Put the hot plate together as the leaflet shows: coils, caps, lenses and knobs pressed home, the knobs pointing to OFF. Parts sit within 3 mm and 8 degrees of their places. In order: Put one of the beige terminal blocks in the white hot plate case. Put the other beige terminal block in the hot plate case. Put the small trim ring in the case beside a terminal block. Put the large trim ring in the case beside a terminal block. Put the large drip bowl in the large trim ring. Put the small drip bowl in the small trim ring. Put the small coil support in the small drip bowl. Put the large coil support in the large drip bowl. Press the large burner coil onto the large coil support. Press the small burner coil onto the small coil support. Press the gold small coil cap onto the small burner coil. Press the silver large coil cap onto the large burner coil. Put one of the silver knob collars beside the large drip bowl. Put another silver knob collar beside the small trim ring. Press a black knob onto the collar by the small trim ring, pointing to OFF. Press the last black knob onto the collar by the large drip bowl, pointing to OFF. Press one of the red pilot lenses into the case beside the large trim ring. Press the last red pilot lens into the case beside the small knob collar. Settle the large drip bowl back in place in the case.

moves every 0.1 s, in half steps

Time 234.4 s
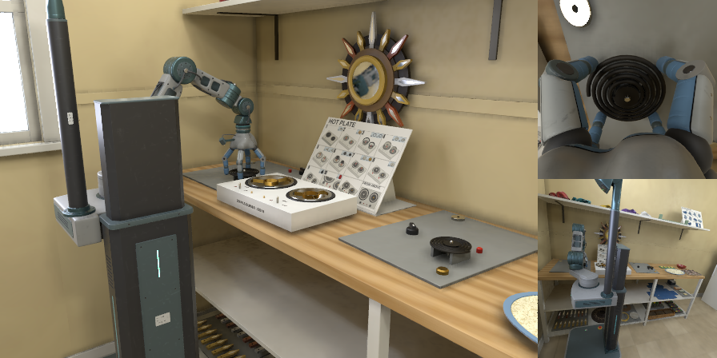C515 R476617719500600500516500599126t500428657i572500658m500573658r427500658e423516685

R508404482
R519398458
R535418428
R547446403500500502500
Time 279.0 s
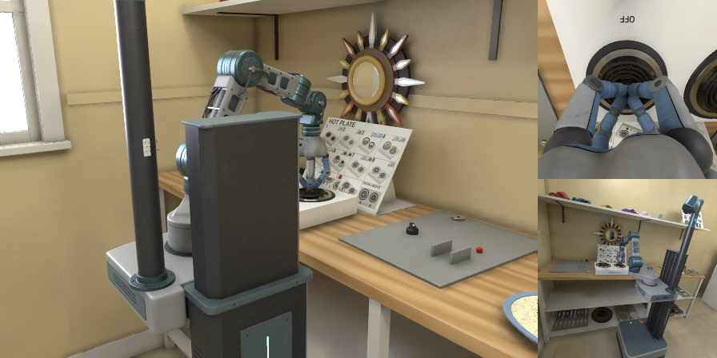C515 R535605619500600500514500599009t500485654i514500654m500514654r486500654e484513576

Rt500491502i507500501m500508501r493500501
Rt500485504i515500504m500516504r484500504
Rt500483505i518500504m500519505r482500504
Rt500489503i517500504m500513504
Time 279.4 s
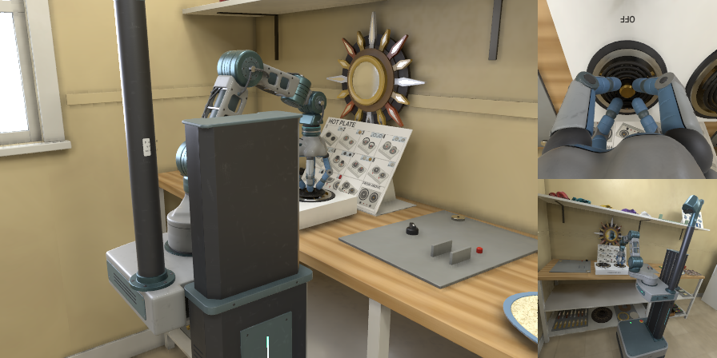C515 R535605619500600500514500599038t500471658i528500657m500528657r472500657e484513576

Rt500497500i506500501m500505501r495500501
Rt500501500i501500500
Ri498500500m500499500r501500500
Rt500501500m500499500
hold
Ri499500500
hold
R500498500
R500482496
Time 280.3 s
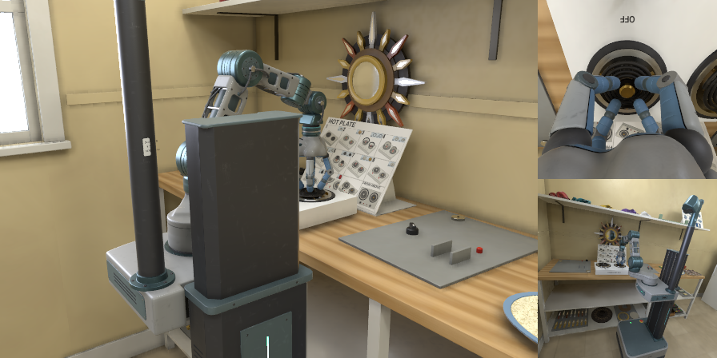C515 R535605619500600500514500599040t500471658i530500658m500529658r470500658e484513576

R498468486500498500500t500494500i505500500m500506500r495500500
R491468450500480500500i506500500r494500500
R483480412500460500500
R479492392500450500500
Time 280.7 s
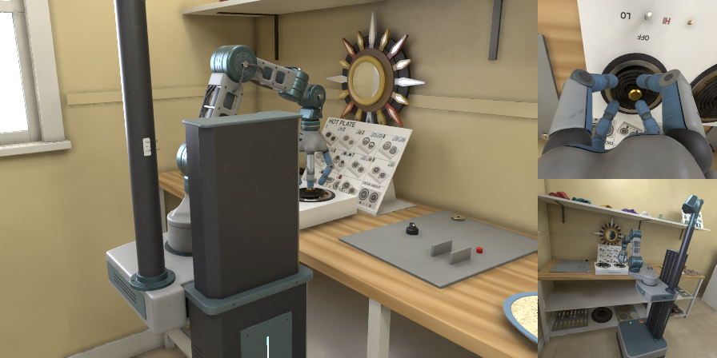C515 R533600609500600501500499600050t500465658i535500658m500535658r465500658e478509569

R476502390498448500500
R479508402498446500500
R483508416498448500500
R487506438498460500500
